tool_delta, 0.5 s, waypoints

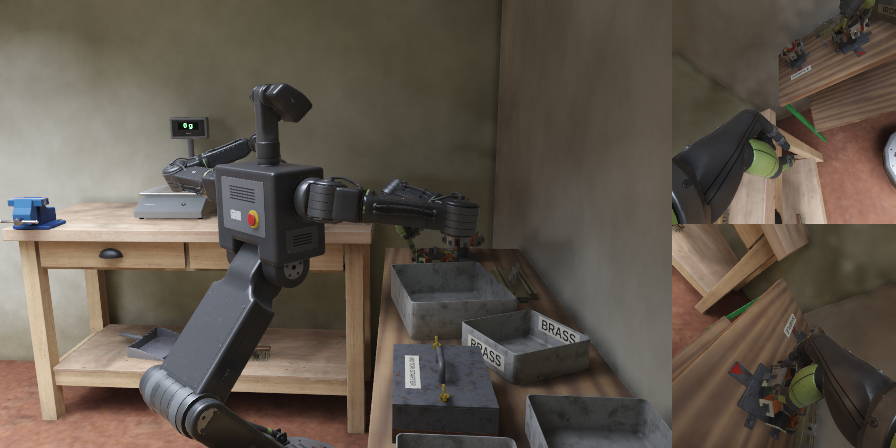R 225 456 1754, 36 93 -3, 8 1 100, 15, tips 14 27 124, 15 68 125, 6 45 63, -10 43 56, -22 42 51. L -158 340 2030, 1 100 0, -98 1 -21, 0, tips 15 -36 124, 16 -58 125, 6 -43 75, -10 -40 66, -21 -39 59. Base. Camera 562, 0 21 98, 100 2 0

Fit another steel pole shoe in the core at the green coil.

R498498507501511500485t502516496i503483495m500500500r500500500l500500500 L500498500500500500501t500500500i500499501m500500500r500501500l500500500 B500500500
